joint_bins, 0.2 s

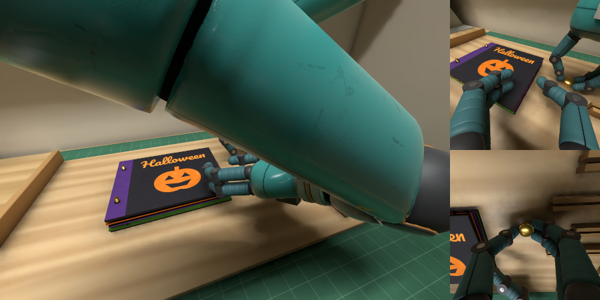R joints 95 49 -99 80 -81 64 -43, 531 -186 25, -1 1 -100, 2 -100 -1, 19, tips 0 -18 146, 12 18 147, -12 17 147. L joints 97 -16 -107 65 -139 108 46, 449 -114 55, 83 42 -37, 45 -89 -2, 38, tips 0 28 146, 12 -27 147, -12 -27 147. Torso joints 471. Base. Head -19 30. Camera 192 -28 246, 82 -28 -50, -32 -95 0

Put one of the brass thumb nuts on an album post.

128 128 128 128 128 128 128 32 128 128 128 128 126 128 128 128 128 128 128 128 128 128 128 128 78 128 128 128 128 128 128 128 128 128 128 128 128 128 128 128
